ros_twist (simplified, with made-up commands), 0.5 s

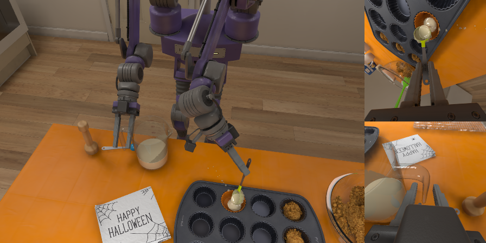R 659 -179 68, 82 4 -58, 2 -100 -5, 32. L 724 202 116, 22 60 -76, -78 -36 -51, 12. Camera 1175 108 756, -68 -12 -72, -17 99 0

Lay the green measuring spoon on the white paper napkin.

right_twist: {linear: {x: -0.067, y: -0.004, z: 0.048}, angular: {x: 0.00, y: 0.00, z: 0.00}}
right_gripper: {position: 0.032}
left_twist: {linear: {x: 0.005, y: -0.044, z: 0.000}, angular: {x: 0.51, y: 0.07, z: 0.01}}
left_gripper: {position: 0.008}
